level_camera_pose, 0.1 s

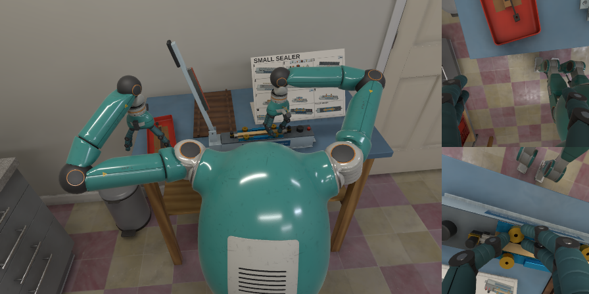R 167 732 912, -1 100 -1, -92 -2 -38, 14, tips 0 -16 146, 12 15 147, -12 15 147. L -308 652 771, 0 100 0, 99 0 -11, 126, tips 0 75 145, 12 -74 147, -12 -74 147. Base. Camera 826, -5 66 75, 100 8 0
R542683478499600499408498462014t500500500i500500500m500500500 L423663443500600500599500489126t500500500i500500500m500500500 B500500500

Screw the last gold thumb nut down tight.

R542684478499600499408499460000t500505498i500496499m500496499
